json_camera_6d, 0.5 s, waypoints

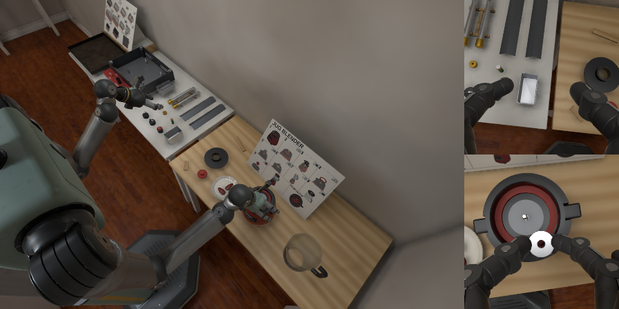R 114 192 967, 38 25 89, 62 65 -45, 17, tips 0 -18 144, 23 78 145, 0 16 146, -23 78 145. L -344 -234 1046, 46 -2 89, 72 59 -36, 53, tips 0 37 145, 23 -100 131, 0 -34 146, -23 -98 133. Base. Camera 1131, 0 -54 -84
{"right": {"position": [0.114, 0.192, 0.967], "rotation": [0.686, -0.722, -0.092, 0.620, 0.646, -0.446], "gripper": 0.017, "thumb": [0.000, -0.018, 0.144], "index": [0.023, 0.078, 0.145], "middle": [0.000, 0.016, 0.146], "ring": [-0.023, 0.078, 0.145]}, "left": {"position": [-0.344, -0.234, 1.046], "rotation": [0.518, -0.807, -0.283, 0.721, 0.590, -0.364], "gripper": 0.053, "thumb": [0.000, 0.037, 0.145], "index": [0.023, -0.100, 0.131], "middle": [0.000, -0.034, 0.146], "ring": [-0.023, -0.098, 0.133]}, "base": [0.000, 0.000, 0.000]}

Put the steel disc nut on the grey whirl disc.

{"right": {"position": [0.129, 0.168, 0.993], "rotation": [0.647, -0.757, -0.093, 0.670, 0.623, -0.405], "gripper": 0.002, "thumb": [0.000, 0.001, 0.136], "index": [0.023, 0.078, 0.145], "middle": [0.000, -0.013, 0.131], "ring": [-0.023, 0.077, 0.145]}, "left": {"position": [-0.344, -0.234, 1.045], "rotation": [0.518, -0.807, -0.284, 0.721, 0.590, -0.364], "gripper": 0.054, "thumb": [0.000, 0.037, 0.145], "index": [0.023, -0.103, 0.129], "middle": [0.000, -0.034, 0.146], "ring": [-0.023, -0.102, 0.129]}, "base": [0.000, 0.000, 0.000]}
